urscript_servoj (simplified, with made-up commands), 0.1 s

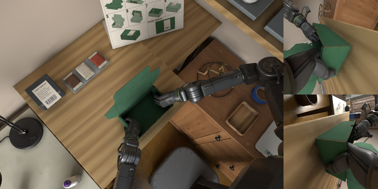R joints 71 52 -98 109 44 -30 -26, 537 -132 20, 66 -12 -74, 3 99 -14, 4, tips 14 28 104, 20 45 105, 4 44 105, -10 43 101, -22 44 91. L joints 55 43 -74 106 50 -42 -38, 545 78 32, 62 6 -78, -2 100 7, 10, tips 13 -29 104, 17 -53 105, 4 -50 105, -10 -51 102, -23 -49 92. Torso joints 799. Base. Camera 442 169 943, 17 -26 -95, -72 -69 6
right: servoj([1.2478, 0.9065, -1.7094, 1.9071, 0.7593, -0.5234, -0.4514])
right: rq_move(243)
right: set_thumb([0.014, 0.028, 0.104])
right: set_index([0.020, 0.045, 0.105])
right: set_middle([0.004, 0.044, 0.105])
right: set_ring([-0.010, 0.043, 0.101])
right: set_little([-0.022, 0.044, 0.091])
left: servoj([0.9623, 0.7547, -1.2899, 1.8494, 0.8770, -0.7273, -0.6579])
left: rq_move(223)
left: set_thumb([0.013, -0.029, 0.104])
left: set_index([0.017, -0.053, 0.105])
left: set_middle([0.004, -0.050, 0.105])
left: set_ring([-0.010, -0.051, 0.102])
left: set_little([-0.023, -0.049, 0.092])
set_torso([0.799])
set_base([0.000, 0.000, 0.0000])

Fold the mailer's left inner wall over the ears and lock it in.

right: servoj([1.2267, 0.9036, -1.7072, 1.8933, 0.7257, -0.5151, -0.4438])
right: rq_move(255)
right: set_thumb([0.016, 0.056, 0.091])
right: set_index([0.017, 0.032, 0.099])
right: set_middle([0.004, 0.036, 0.101])
right: set_ring([-0.010, 0.042, 0.100])
right: set_little([-0.023, 0.043, 0.091])
left: servoj([0.9328, 0.7514, -1.2862, 1.8436, 0.8169, -0.7017, -0.6379])
left: rq_move(232)
left: set_thumb([0.013, -0.031, 0.104])
left: set_index([0.017, -0.052, 0.105])
left: set_middle([0.004, -0.048, 0.104])
left: set_ring([-0.011, -0.051, 0.102])
left: set_little([-0.023, -0.048, 0.092])
set_base([0.000, 0.000, 0.0002])
